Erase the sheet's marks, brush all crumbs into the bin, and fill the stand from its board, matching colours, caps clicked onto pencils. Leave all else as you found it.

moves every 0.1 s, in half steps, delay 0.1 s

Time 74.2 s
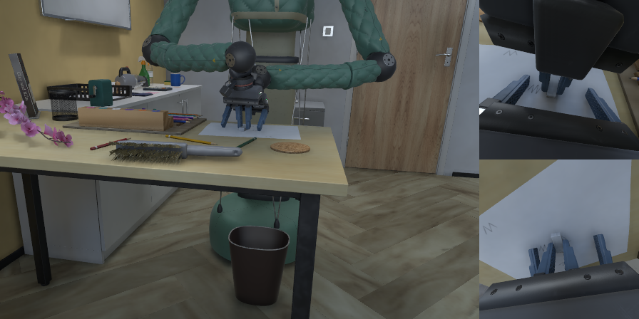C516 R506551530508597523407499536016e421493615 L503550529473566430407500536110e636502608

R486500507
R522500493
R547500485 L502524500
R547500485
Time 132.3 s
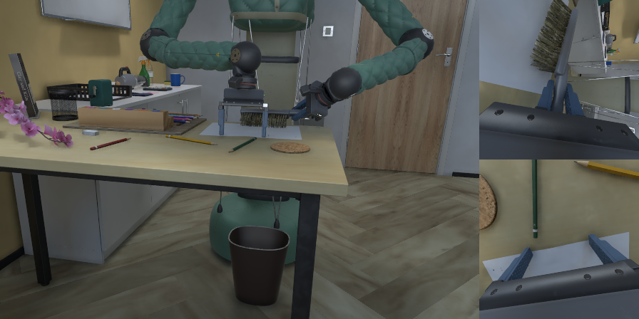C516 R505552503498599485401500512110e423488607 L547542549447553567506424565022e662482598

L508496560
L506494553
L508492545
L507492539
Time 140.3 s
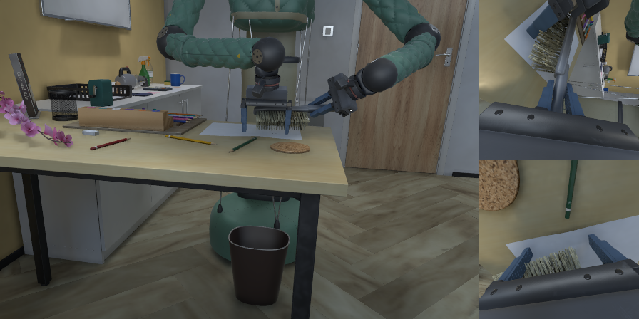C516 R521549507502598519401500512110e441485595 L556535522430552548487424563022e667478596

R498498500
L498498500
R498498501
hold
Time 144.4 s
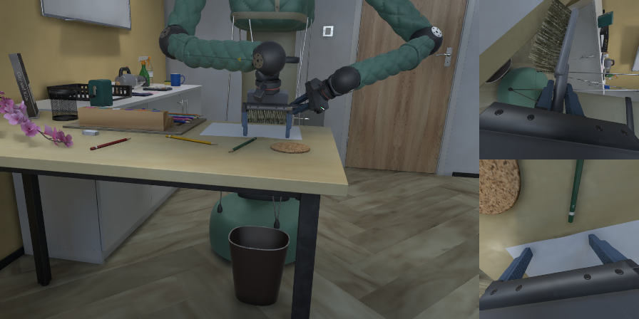C516 R522552506502598519401500512110e443485594 L550542578430552548487424563022e684477625

L498492518
L498474518
L498456518
L497462512
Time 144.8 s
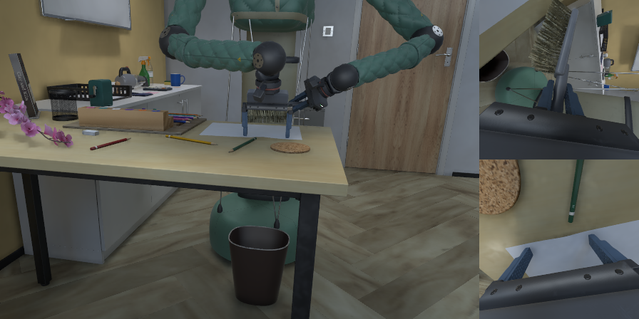C516 R522552506502598519401500512110e443485594 L550538581430552548486424563022e686475626

hold
hold
hold
hold
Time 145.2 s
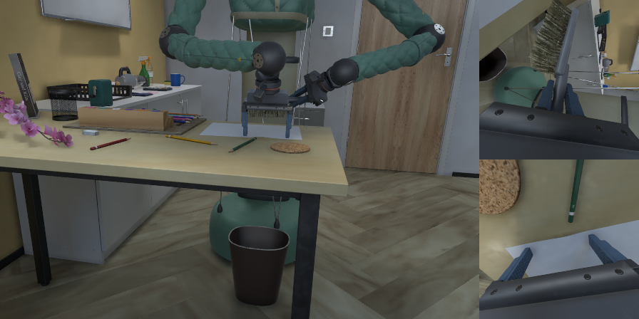C516 R522552506502598519401500512110e443485594 L549536582430552548487424563022e687474626

hold
hold
hold
L507476498
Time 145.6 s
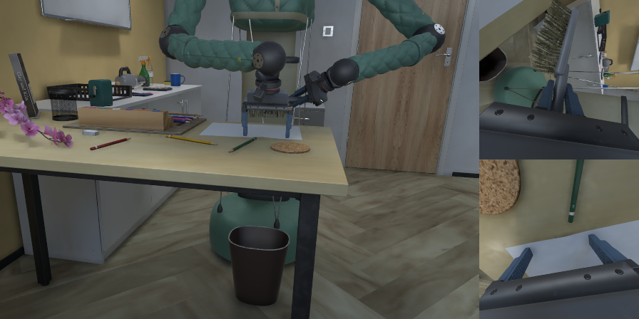C516 R522552506502598519401500512110e443485594 L549536582430552548487424563022e687474626

L519458490
L548456470
R497504503 L572470456
R497484503 L587476445e536450488
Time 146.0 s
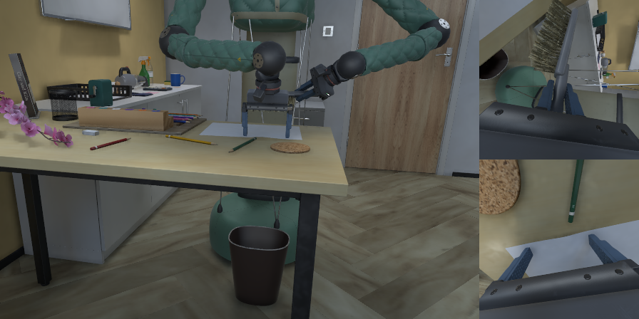C516 R522552506502598519401500512110e443485594 L559529576430552548487424563022e693467625

R498462510 L586480449
R496452534496496499500 L585478446
R493458564492492500500 L586478449
R490474586488490499500e446518545 L585478446
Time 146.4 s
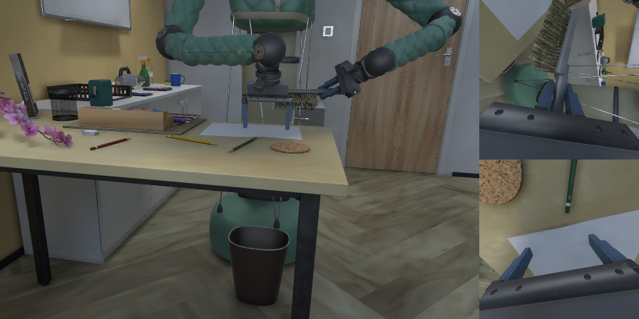C516 R521545512502599517400500509110e436487598 L577525564430552548487424563022e700457624

R490486592488488499500e448518547 L581480445
R490494594487488501500e449518549 L578480434
R493494591487488501500e456516547 L565484425
R493494581490490500500e463512543 L538488412
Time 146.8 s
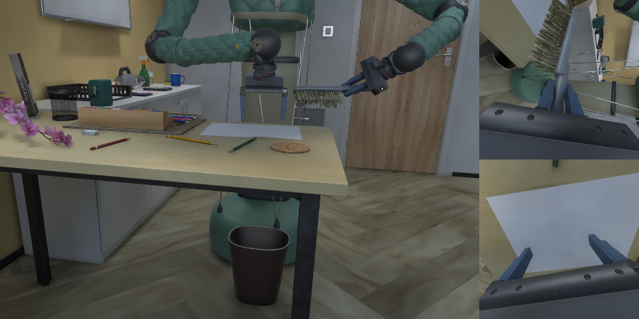C516 R520543528500600508400500502110e427490607 L591522554430552548487424563022e702452623

R493494562494492501500e474508531 L501496410
R495498536e490504514 L460504418
R497498514498498500500 L433508428
R500496502 L429506444
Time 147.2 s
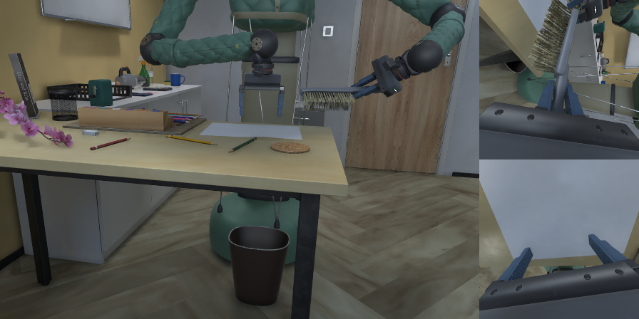C516 R519542539500600504400500497110e420492615 L588523534430552549487423563022e692460611

R500498502500500500500 L444504460
L468500480
L487498495
hold
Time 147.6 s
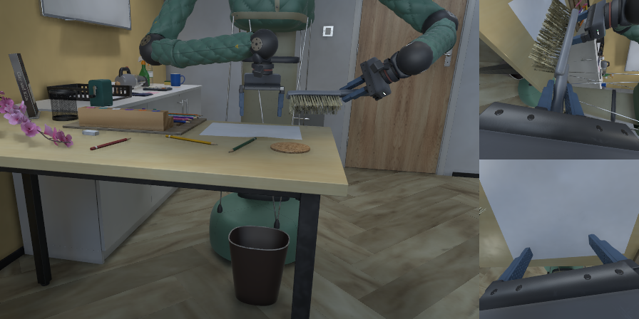C516 R519542539500600504400500497110e420492615 L580524528430552548487424563022e685465606

hold
hold
hold
hold
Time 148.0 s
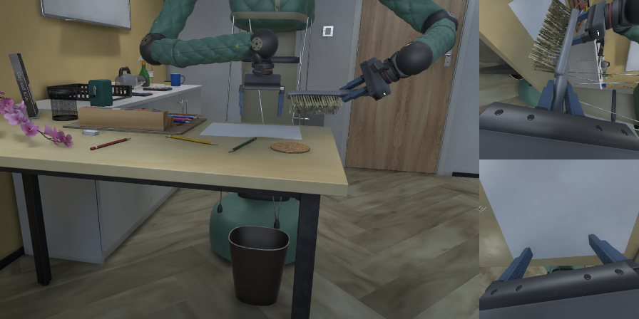C516 R519542539500600504400500497110e420492615 L580524528430552548487424563022e685465605

L497494503
hold
hold
hold
L477498484495500503500
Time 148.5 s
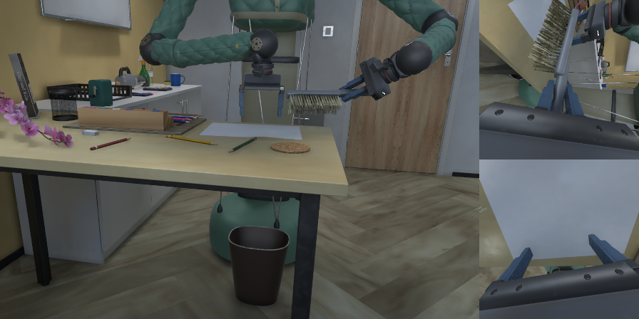C516 R519542539500600504400500497110e420492615 L580524528430552548487424563022e685465606

L455502466489500503500
L430504448483502502500
R495496505 L418506437479502503500
R475492517500502500500 L412504431477502503500e424532439
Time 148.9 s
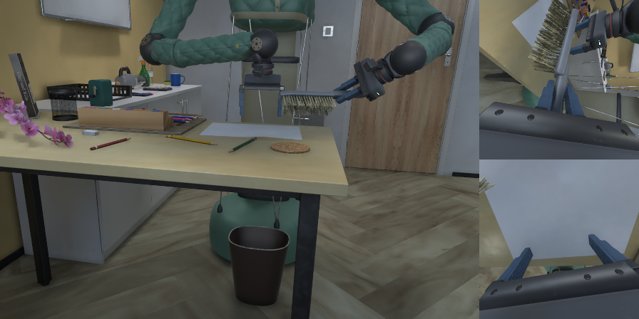C516 R519542539500600504400500497110e420492615 L570525520430555545488429569022e675471598

R453488532500504500500 L410504429476502505500e420528438
R429484547498506500500 L410504429477502503500
R414482557498506500500 L410504431477502503500
R407482562498506500500 L413504434477502503500
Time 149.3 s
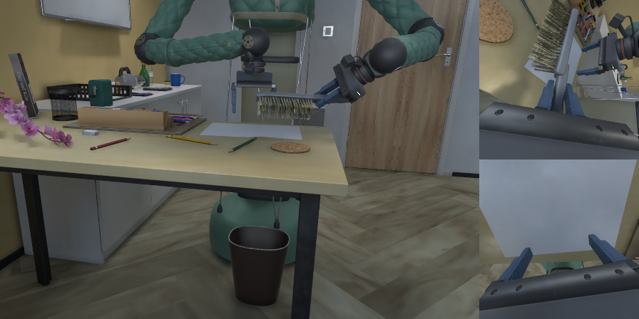C516 R509540546500600503400500500110e407490624 L552527505429561537490440580022e660476587

R407480562500508500500 L414504432477504503500
R409480560500508500500e420472559 L414506432477504501500
R407480560500506502500 L412506429477504501500
R405480559498506501500 L411506427477502501500
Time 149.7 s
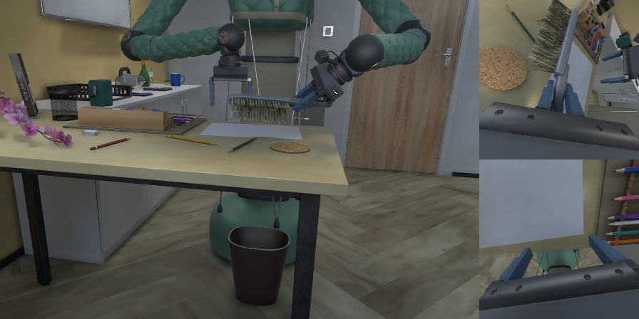C516 R490536558500600502400500505110e390485638 L534529491430565529493453588022e644478577

R407482562498508500500 L412506429477504501500
R404482563500508500500 L412504429477504501500
R407480560500508500500 L416504432477504501500e401486443
R407480560500506500500 L414504430477504501500
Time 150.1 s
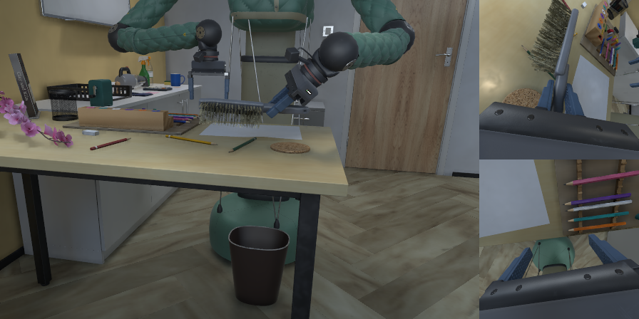C516 R471533570500600501401500510110e374476654 L516531476431569521495467594022e625477566

R407480562500508500500 L413506427476504498500
R409480562498508500500 L414506430476504498500
R412480559498508501500e433420566 L416506430478504499500
R423482554500506502500 L416504430478504499500
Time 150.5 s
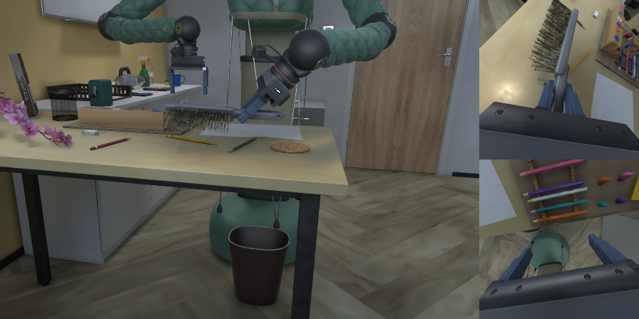C516 R454530581501600500401501515110e362466667 L500533464433573513498480598022e610474559

R441486539 L418506429478504497500
R468492523500502500500 L423520434478504497500
L434534443482504498500
L462550468488502499500
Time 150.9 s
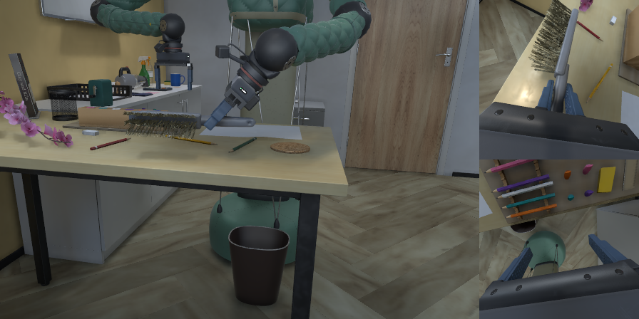C516 R441527589500600500402500518110e353452677 L482536449435576505501495600022e586466551

L486554488
L505538503
L506508508500500502500
hold
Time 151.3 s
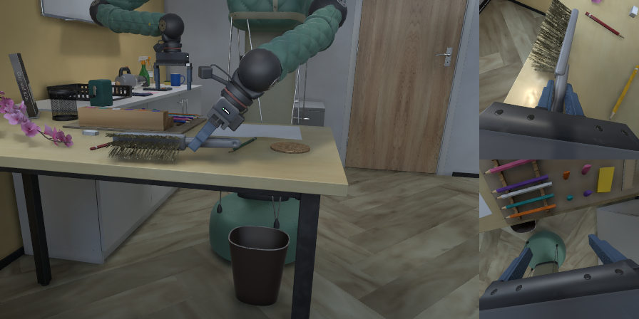C516 R441527589500600500402500518110e353452677 L476546444436577501502500600022e570462550

hold
hold
hold
hold
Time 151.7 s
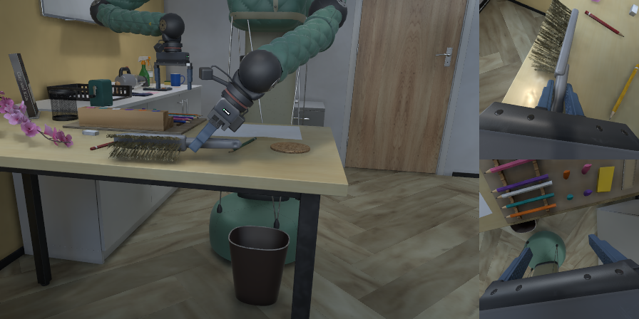C516 R441527589500600500402500518110e353452677 L477546444436577502503500600022e569462550

R503498503
hold
hold
hold
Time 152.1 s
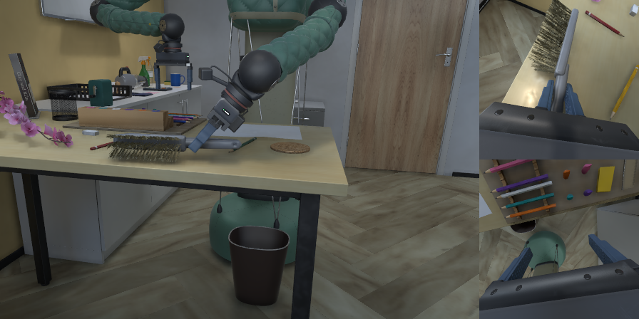C516 R441527589500600500402500518110e353452677 L477546444436577502502500600022e569462550

hold
L507502504
L510510502
L509512504
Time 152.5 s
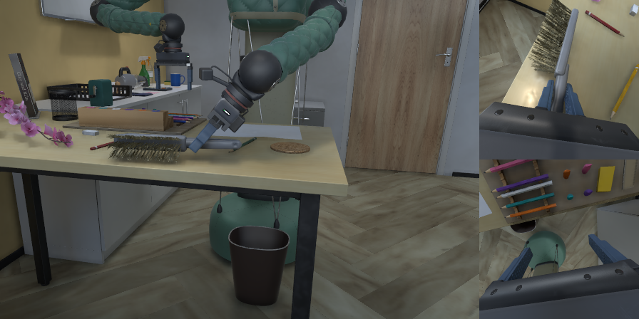C516 R441527589500600500402500518110e353452677 L477548444436577502503500600022e568462550

L505506505500500500524
hold
L504492507
hold
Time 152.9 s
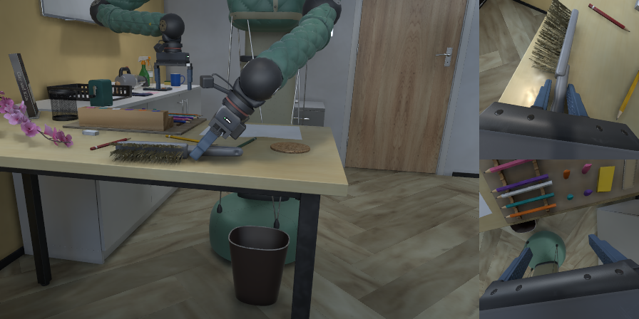C516 R441527589500600500402500518110e353452677 L477550444436577502503500600046e565460549

R504496501
hold
hold
hold
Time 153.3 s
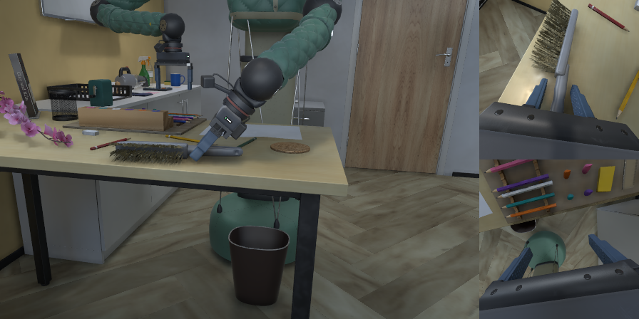C516 R441527589500600500402500518110e353453677 L478550444436577502503500600046e565461550

L503464505
L506438508
L523434522502494499500e574518499
L537448544507490496500e593526508
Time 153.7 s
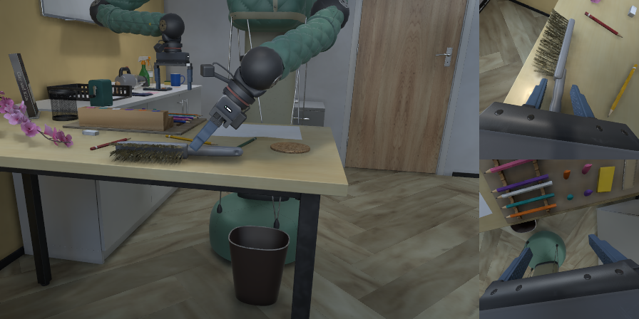C516 R441527589500600500402500518110e353453677 L479542446436577501501499600046e578465550

L548462559510486492500
L558474576513484489500
R500498502 L569486589515480487500
L574494596517478488500
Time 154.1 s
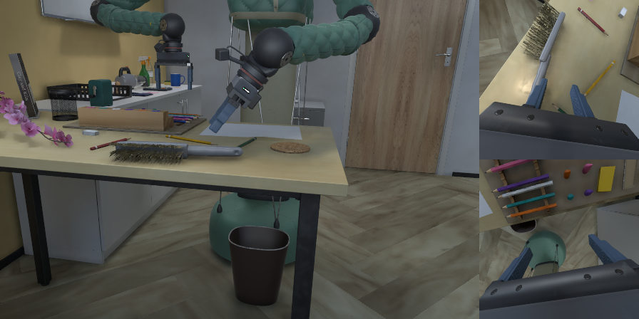C516 R441527589500600500402500518110e353452677 L490536460443582500489492599046e603472556

L574496596517478488500
L577494597515478487500e596514538
R492500500498500501460 L576494594515476487500e590508536
R468506496487500503460 L576496594515476487500
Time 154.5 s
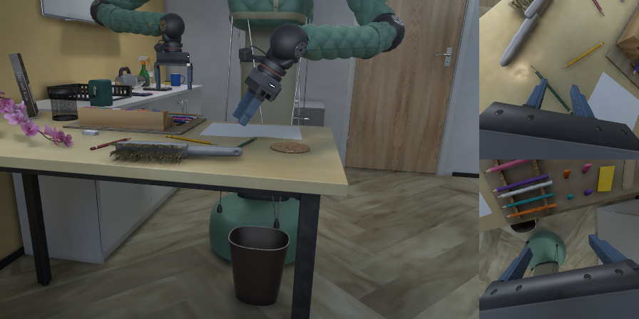C516 R441527589500600500402500518110e353452677 L503535476449586500474484595046e620475563

R438512493476502505460 L576496596515476487500
R410516491466502506500 L576492596513476487500
R394520487461502509500 L576494596513476487500
R390520486458502511460 L576496594512476486500
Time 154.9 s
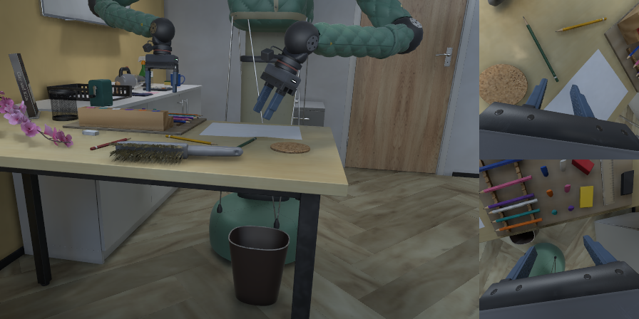C516 R424531587496598479402500519070e346439688 L520534498458591500454479586046e644476574

R388520485457502508462 L576496594512474486500
R391518484457500508500 L576496592512474486500
R390520486457502508500 L576496594512474486500
R390518486457502508500 L576494594510474486500
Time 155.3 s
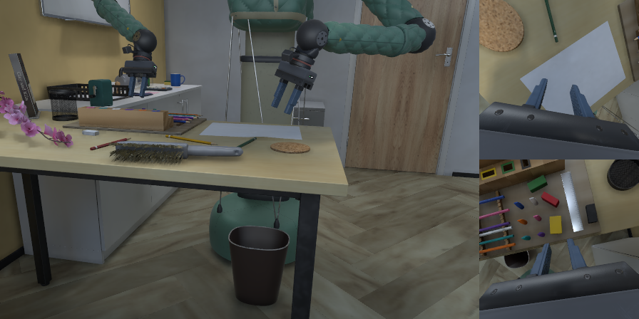C516 R401536584490587451402500520032e342425698 L536534517468595500437478574046e660475585

R398516490459502509500 L574494594510474486500e563482544
R414512492465500508500 L576494592510474486500
R439508496476500505500 L576494592508474485500
R467502498487500503500 L576494594507474487500
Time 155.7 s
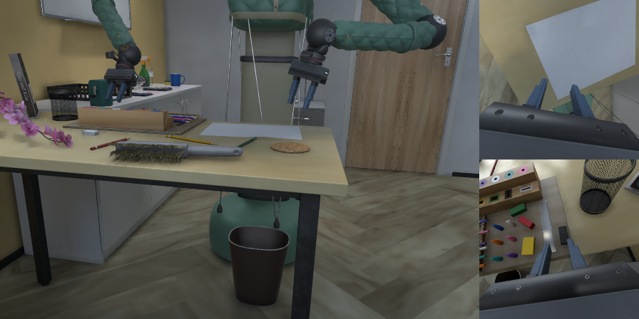C516 R383539582486572432402500520032e342420704 L551532536477597500422482560046e675470596

L575494592505474487500
L575494592505474487500
L576492594506472485500
L575492592503474486500
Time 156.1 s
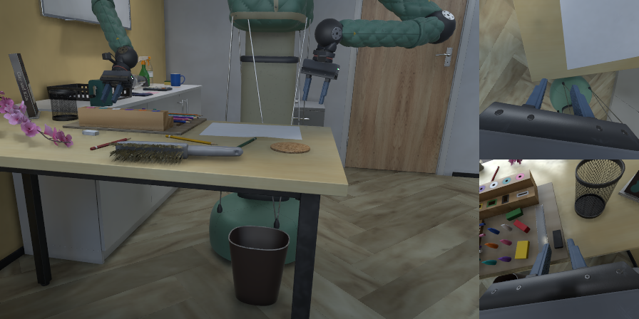C516 R382539582486571431402500520032e342420704 L565531552485599500412487545046e684466605

R502498500 L575494592503474486500
Re500504492 L576494594503472486500
L573492590501474486500
L562492575501478488500
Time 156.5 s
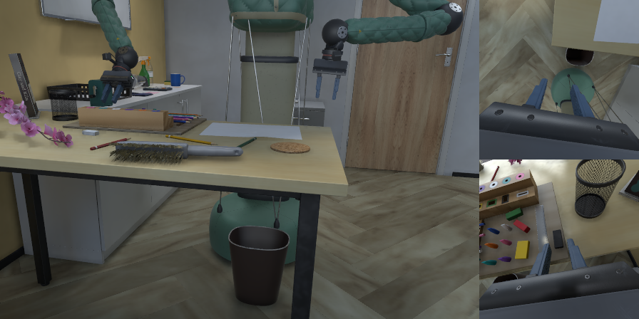C516 R382539581485571431402500521032e342420703 L581530573496600500403497525046e699455619

L543496552502484492500
L523498526
hold
hold
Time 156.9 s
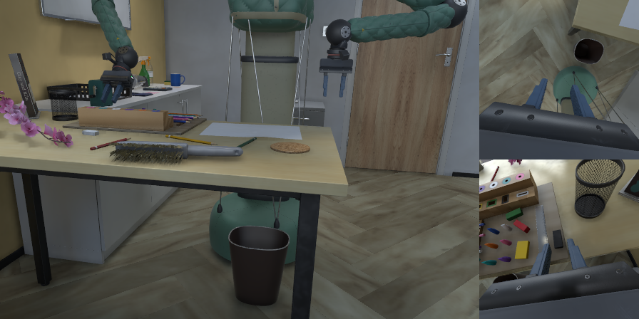C516 R382539582485571431402500521032e342420704 L587530580500600500402500518046e703451623

hold
L501498502
hold
R501494502 L505500503
R501494502
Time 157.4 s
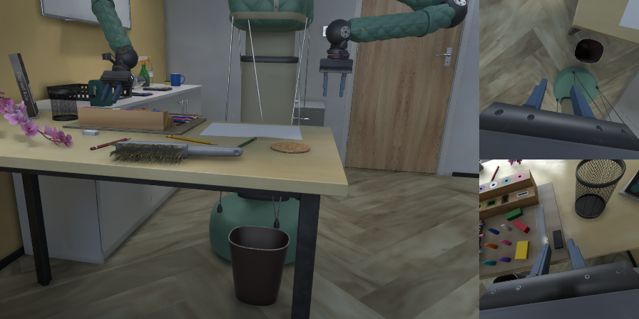C516 R382539582485571431402500521032e342420703 L587530580500600500402500518046e703450623

hold
hold
R503516495500504500500
R505534489500508500500
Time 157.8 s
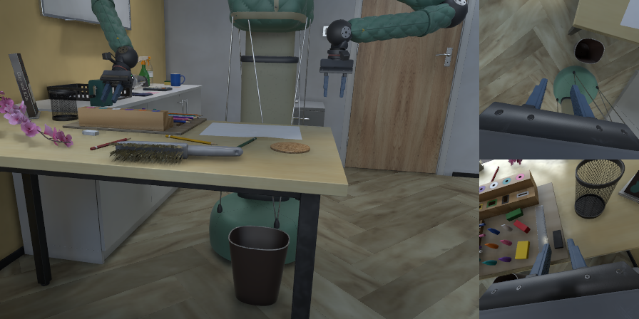C516 R382539582485571431402500521032e342421703 L587530580500600500402500518046e703450623

R503542486
R500534490
R501520496
L503498503
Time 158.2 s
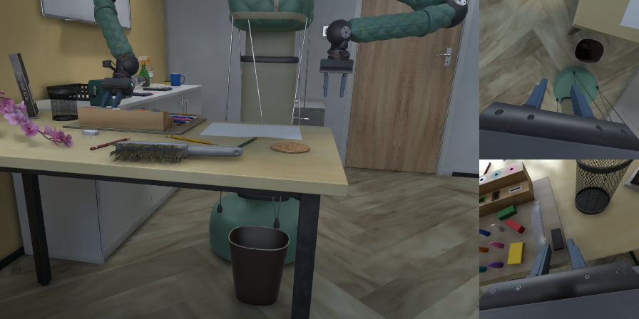C516 R382547579483571431403500524032e345430703 L587530580500600500402500518046e703450623

hold
R501496502500500500468
hold
hold
